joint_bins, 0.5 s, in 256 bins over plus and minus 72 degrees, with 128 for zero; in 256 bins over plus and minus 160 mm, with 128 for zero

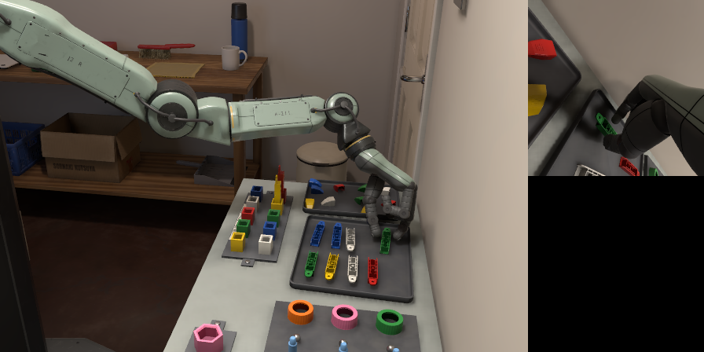R joints -37 50 43 -39 -68 20, 765 347 31, 12 -46 -88, 97 24 1, 11, tips 20 35 149, 21 77 150, 8 52 90, -13 49 79. Torso joints 563. Base. Camera 1019 -648 617, -43 80 -42, 88 48 1

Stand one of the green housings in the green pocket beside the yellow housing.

128 129 123 127 130 130 9 128 132 129 129 124 128 128 128 128 128 128 128 128 128 128 128
